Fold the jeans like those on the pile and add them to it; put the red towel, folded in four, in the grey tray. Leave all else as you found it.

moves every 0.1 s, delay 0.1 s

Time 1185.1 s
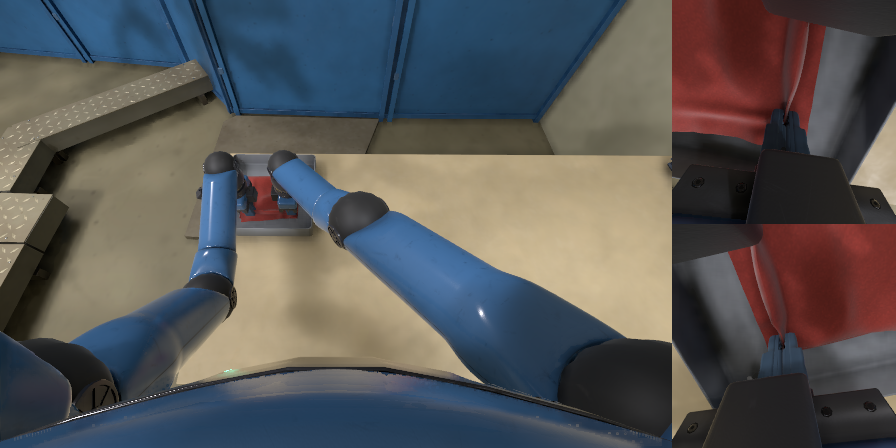C560 R468699378495600508501492600005e512605314 L437698377505599509500509400004e443639293 E500560

Re502507496
R500500500501500500514 L500500499500500500524
R500501499 L500500499
R500499500500500500511 L500499500501501501512
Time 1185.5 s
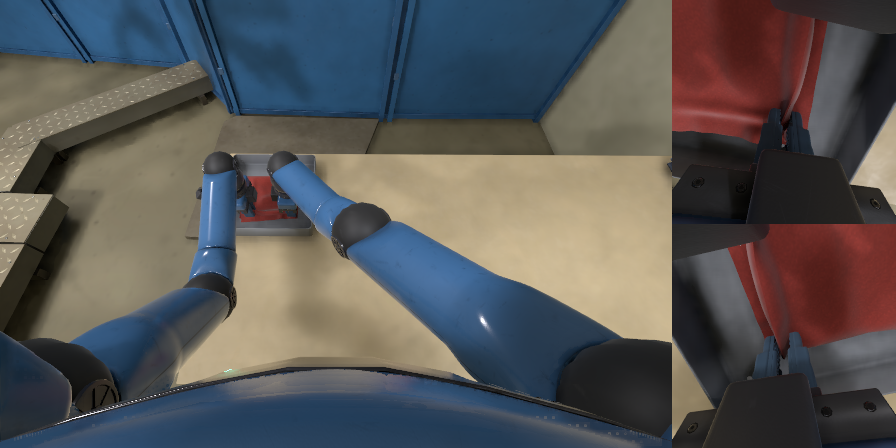C560 R468699378495599510501490600025e513610311 L437699377505599509500509400024e443639293 E500560

R500497500501500500500 L500497500502501501500
R500494500502500500500 L500494499502500500500
R500490499502500500500 L500490500502499500500
R500485500502501501500 L500486500502500500500
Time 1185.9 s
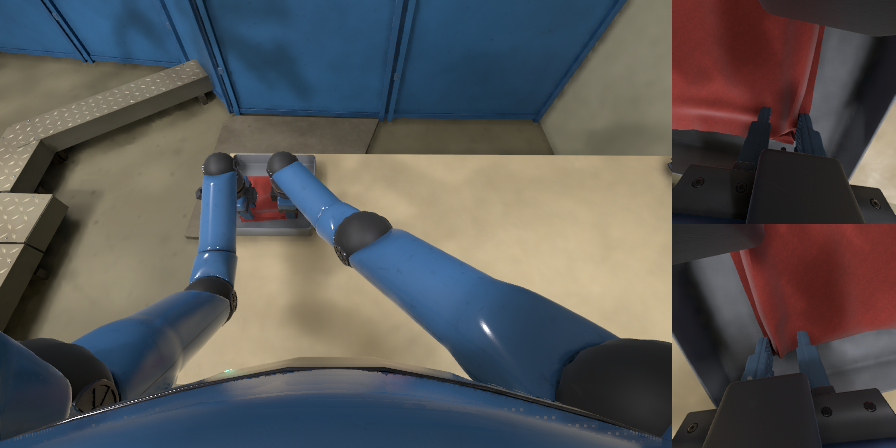C560 R468697378495599512501488599029e515615308 L437697377505599511499511401029e443640291 E500560

R500484499502501500500 L500483500502500500500
R500484499502500500503 L500483500502500500500
R500489500 L500490500
L500497499
